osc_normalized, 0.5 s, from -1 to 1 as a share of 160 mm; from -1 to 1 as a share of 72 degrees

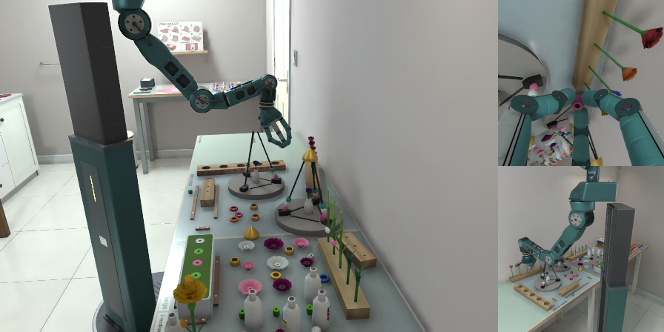R 439 -372 157, 0 -63 -78, 14 -77 62, 12, tips 0 -16 153, 9 5 153, -14 8 153. Base. Camera -722 -1204 620, 70 62 -36, 65 -76 -3

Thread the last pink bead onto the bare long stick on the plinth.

[-0.181, 0.025, 0.259, -0.028, -0.148, -0.435, 1.00, 0.000, 0.000, 0.000, 0.000, 0.000, 0.000, 0.000, 0.000, 0.000, 0.000, 0.000, 0.000]
